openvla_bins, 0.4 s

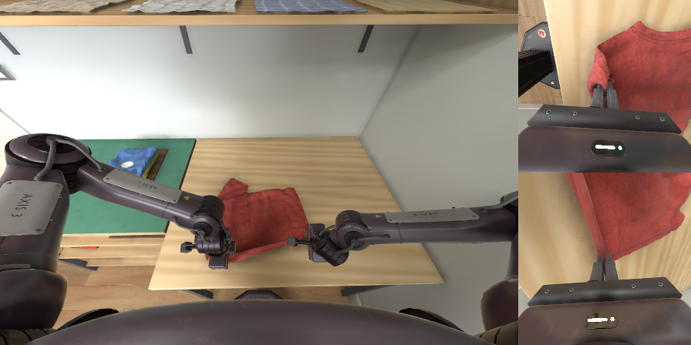R 184 245 643, 0 25 97, -1 -97 25, 3. L -117 283 603, 0 57 82, -1 -82 57, 4. Base. Head 0 50. Camera 1488, 0 -64 -77

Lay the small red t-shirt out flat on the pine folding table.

128 128 128 128 128 128 1 128 129 128 126 129 127 33 128 128 128 128 128
